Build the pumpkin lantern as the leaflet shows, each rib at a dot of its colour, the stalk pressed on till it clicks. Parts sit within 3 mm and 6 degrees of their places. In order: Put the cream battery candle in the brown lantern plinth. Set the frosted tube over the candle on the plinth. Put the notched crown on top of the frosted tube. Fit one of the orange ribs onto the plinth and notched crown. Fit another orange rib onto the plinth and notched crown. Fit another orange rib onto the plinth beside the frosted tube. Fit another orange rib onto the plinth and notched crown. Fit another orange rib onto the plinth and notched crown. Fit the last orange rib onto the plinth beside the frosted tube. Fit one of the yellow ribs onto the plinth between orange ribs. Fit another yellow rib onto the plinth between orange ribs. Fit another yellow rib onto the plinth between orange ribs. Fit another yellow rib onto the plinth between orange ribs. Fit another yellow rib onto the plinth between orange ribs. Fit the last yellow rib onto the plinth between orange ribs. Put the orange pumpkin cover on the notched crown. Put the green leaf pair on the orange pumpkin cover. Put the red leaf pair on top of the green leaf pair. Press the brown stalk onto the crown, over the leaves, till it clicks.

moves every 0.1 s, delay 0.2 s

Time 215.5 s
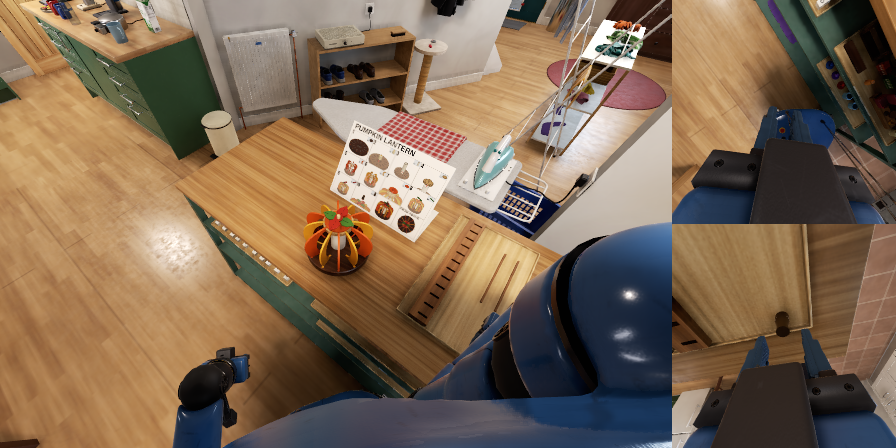C553 R601704298489598487577500436049e545653257 L438699288495593537599500515021e454644187

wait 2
R500505501
R500511502
R500518502
R501522501
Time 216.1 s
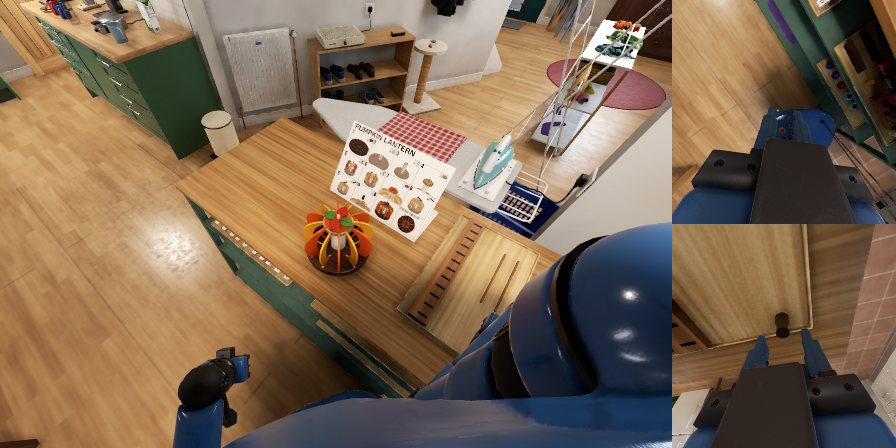C552 R601705298489598486577500436049e545653257 L438699288495593537599500515021e454644187

R500518500
R500510499500500500460
R500504499500500500460
R500501500500500500460
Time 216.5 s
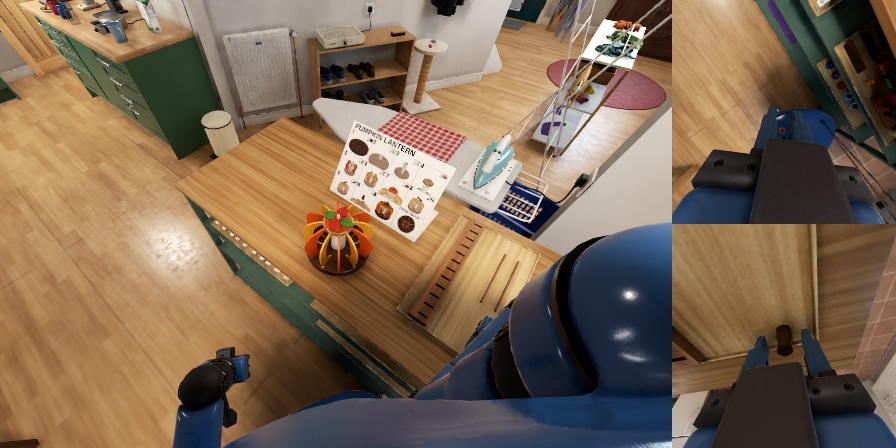C553 R601713298488598486577500436049e545653257 L438699288495593537599500515021e453644187

hold
R500500500500500500460
R500500500500500500468
hold
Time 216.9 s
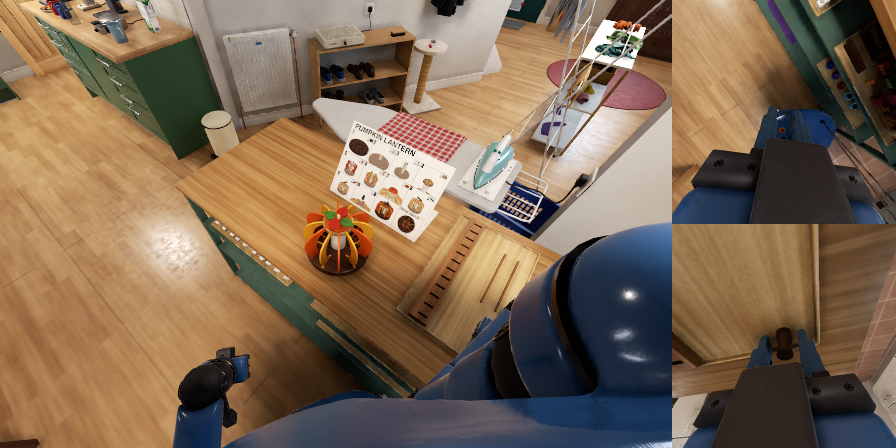C552 R602714298488598486577500436025e546653257 L438699288495593537599500515021e454644187

hold
R500499500
R500496500
R500492500
R500487500
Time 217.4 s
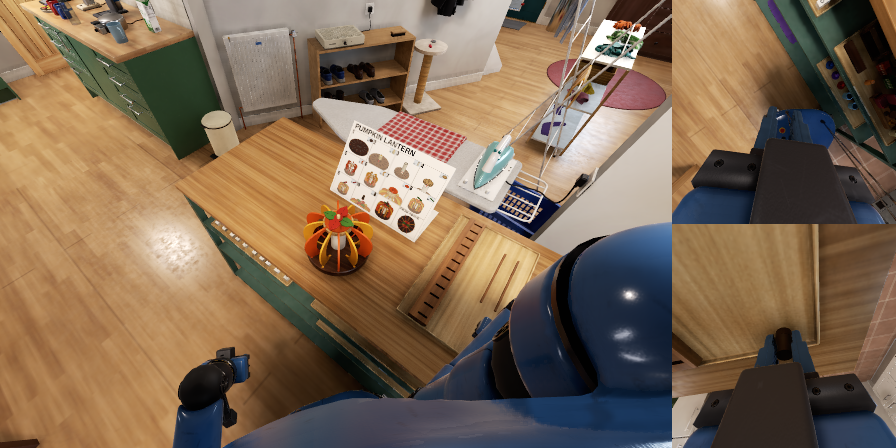C553 R602713298488598486577500436024e546653257 L438699288495593537599500515021e453644187

R499483501
R493482508501503499500
R486482517502506499500
R478483525503508499500
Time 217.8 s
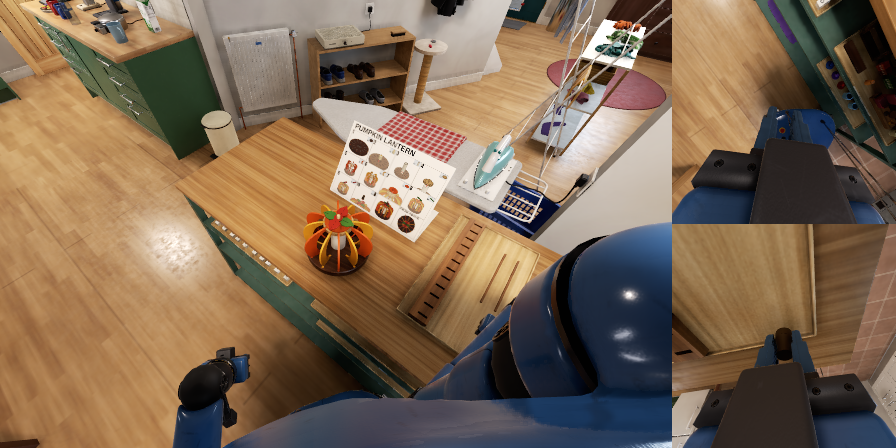C552 R600706300489599487576500435024e545653256 L438699288495593537599500515021e453644187

R473483531504511499500
R467483536505513500500
R463482540505515500500
R460482542505516500500
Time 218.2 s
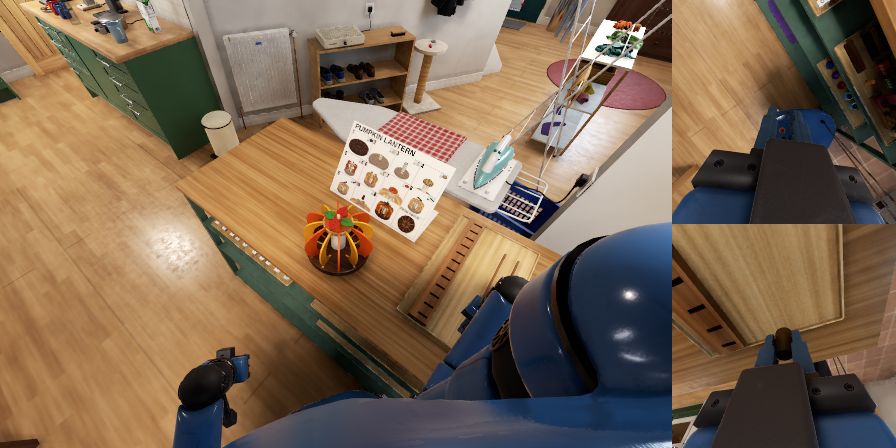C553 R588699313489599494564502424024e545653254 L438699288494593537599500515021e453644187

R457481543505517501500
R455480544505519502500
R454480545504519503500
R454480545503519503500
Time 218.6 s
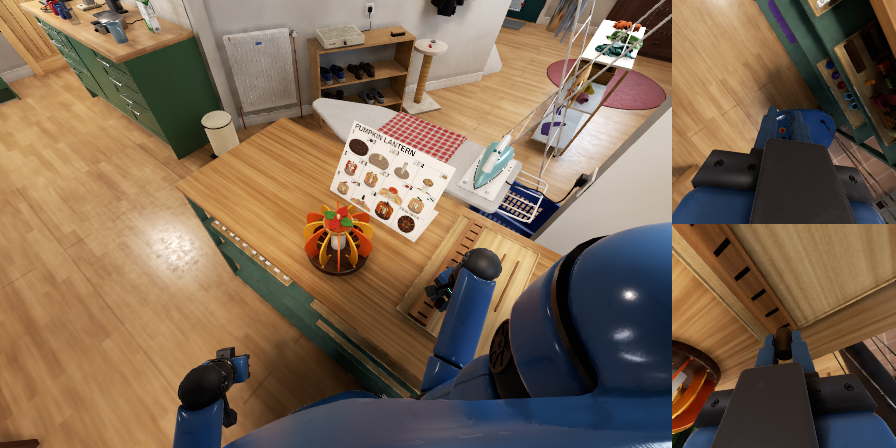C552 R569690331489599503542508410024e548653257 L438699288494593537599500515021e453644187

R453480544503520504500
R453480544502521505500
R453479543502520505500
R453478543501519504500
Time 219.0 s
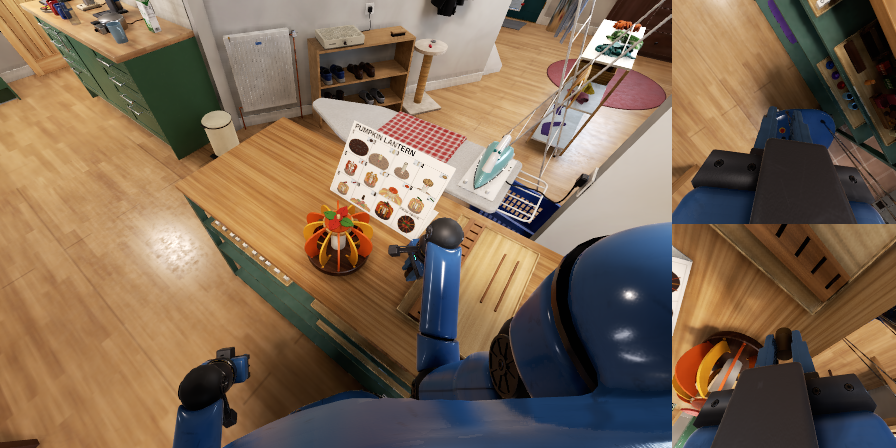C553 R548682350487599510513512402024e550653269 L438699288494593537599500515021e453644187

R453478542500519504500
R453478541499519504500
R455479540499517504500
R457480537498516504500
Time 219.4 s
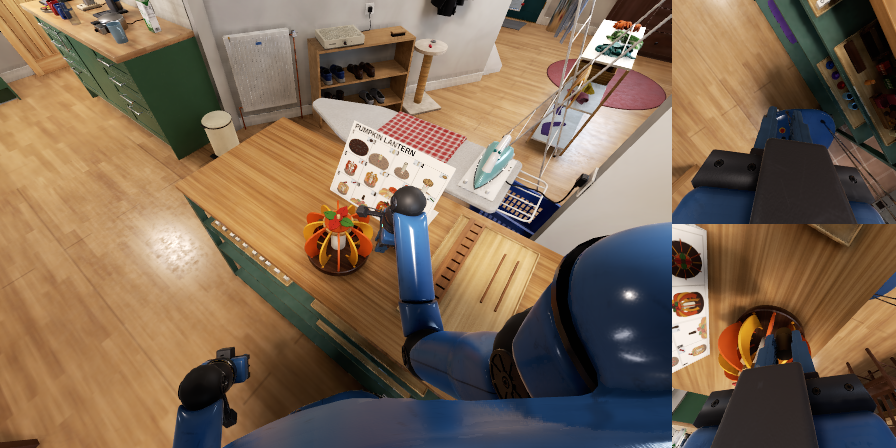C553 R527672368485598514484511402024e546649288 L438699288494593537599500515021e453644187

R460481534497515503500
R465482530496513502500
R470485525496511501500
R476490519496509501500
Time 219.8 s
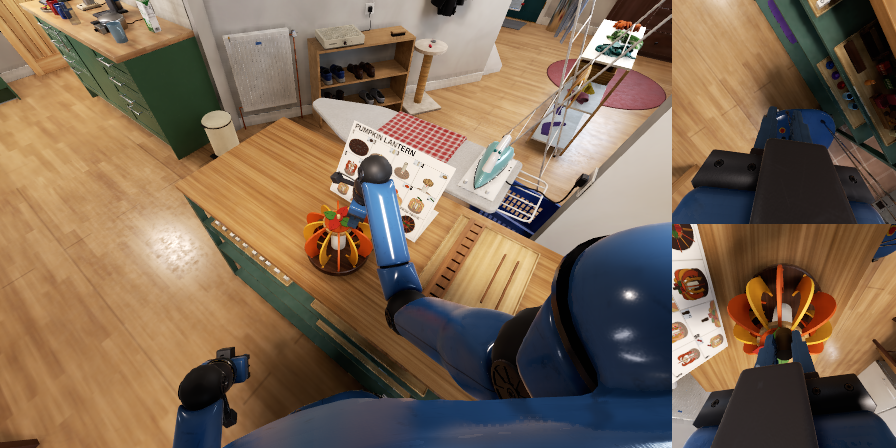C553 R509664382484598512462505408024e537640305 L438699288494593537599500515021e454644187

R482495513496507500500
R491502507498504500500
R498508502
R501510500
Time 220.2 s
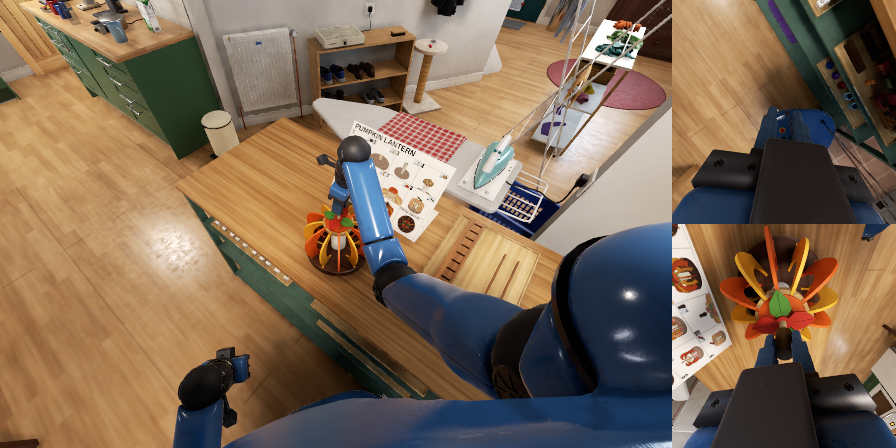C553 R501662388485599508452500412024e533634313 L438699287495593537599500515021e454644187

R501508500
hold
hold
hold
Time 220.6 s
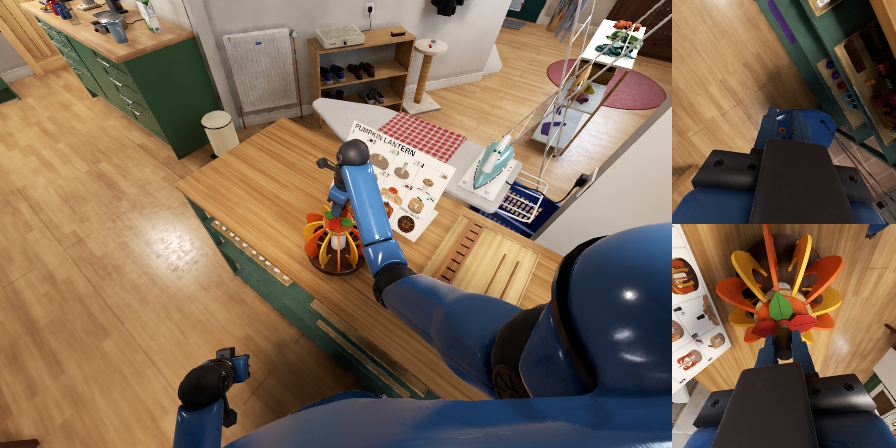C552 R501666388485598509452500412024e533635312 L438699288495593537599500515021e453644187

R499501499
R499503499
R500507499
R500509499
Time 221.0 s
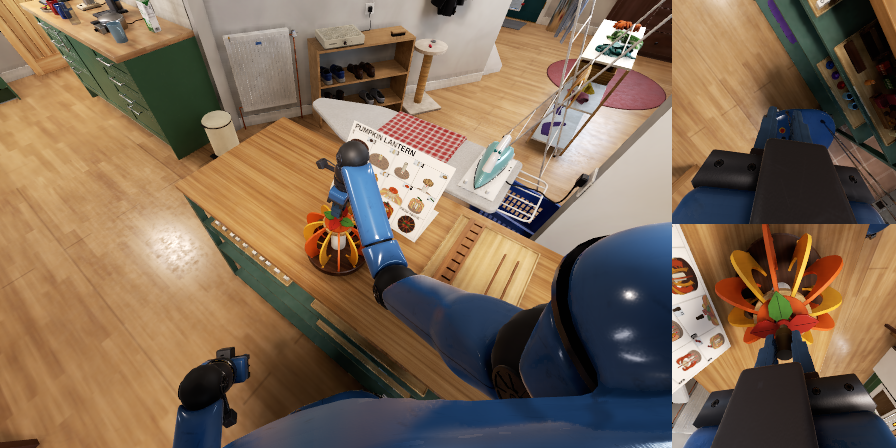C553 R501666388485599509452500412024e533635311 L438699288495593537599500515021e454644187

R500506500
hold
hold
R500504500
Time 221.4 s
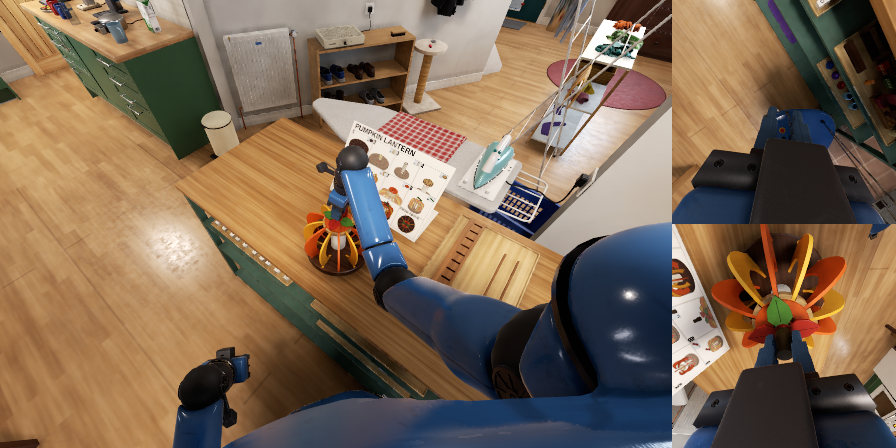C553 R501669388485599509452500412024e533636311 L438699288495593537599500515021e453644187

R500508500
R500511499
R500513500
hold
hold
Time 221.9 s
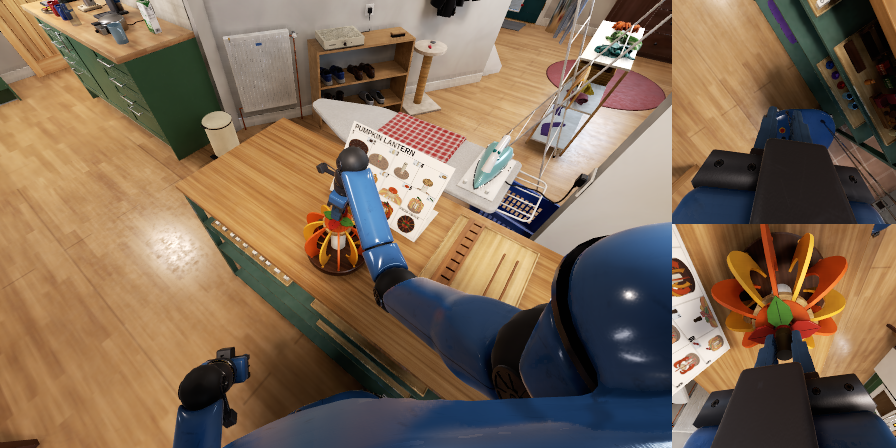C552 R500670389485598510452501412024e533636312 L438699288494593537599500515021e453644188

R499506499
R499502499
R500498500
R500495500
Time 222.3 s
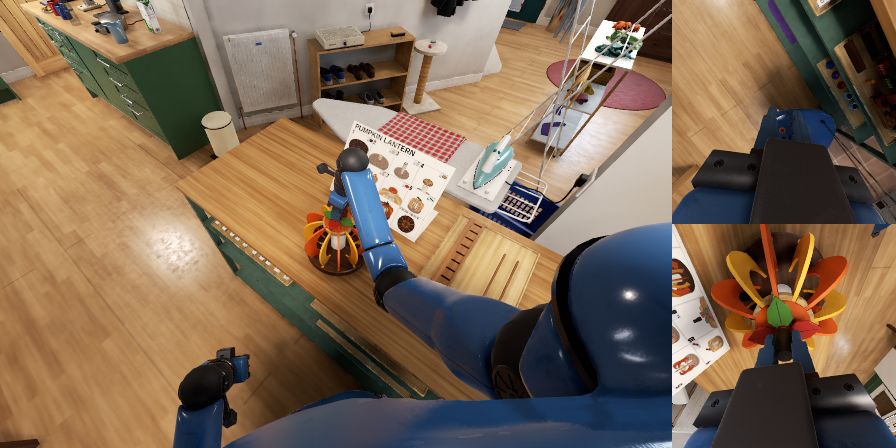C552 R501670388485598509452501412024e533636310 L438699288495593537599500515021e453644187

hold
R500496499
R500498499
hold
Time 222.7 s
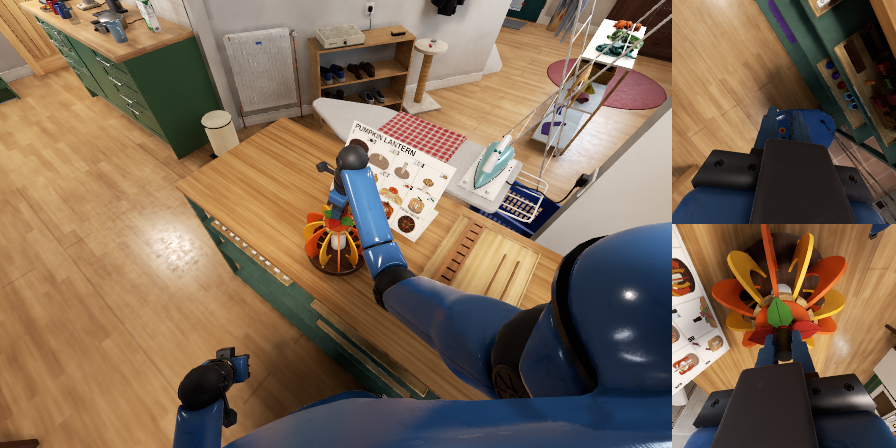C553 R501668388485599508452500412024e533636311 L438699288495593537599500515021e454644187

hold
R500503500
R500506500500500500524
hold
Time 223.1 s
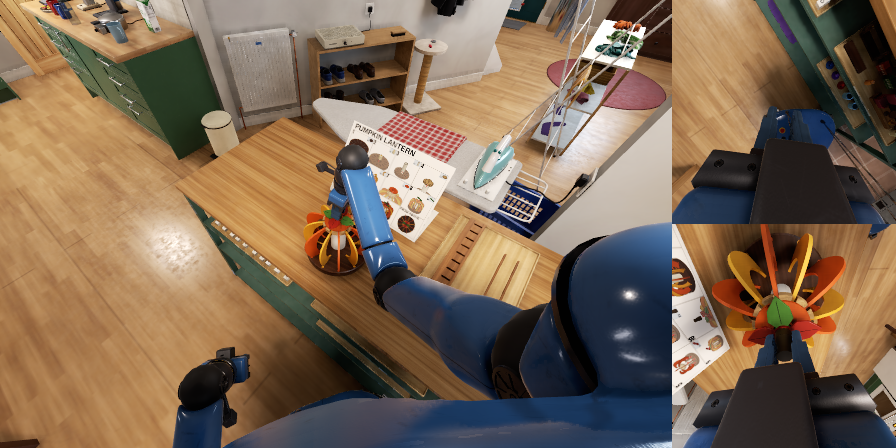C553 R501669388485599509452500412024e533636311 L438699288495593537599500515021e454644187

R500501499
hold
hold
hold
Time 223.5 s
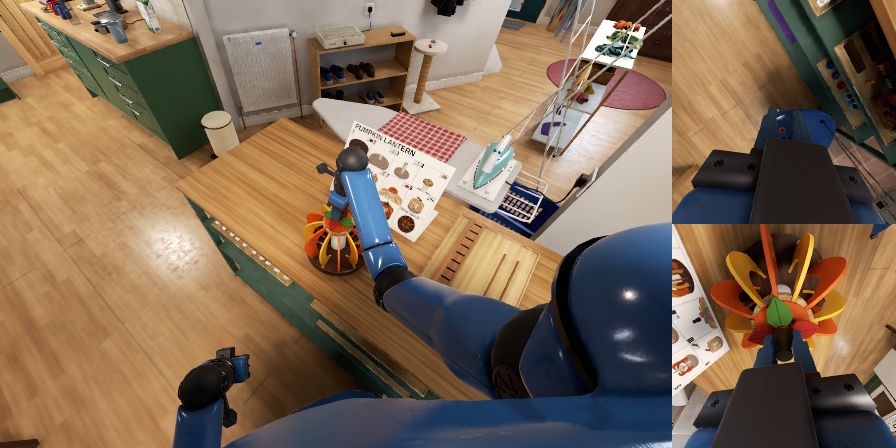C552 R501670388485599509452500412041e533636310 L438699288495593537599500515021e453644187

R500499500
R500495500
R500489500
R500482500
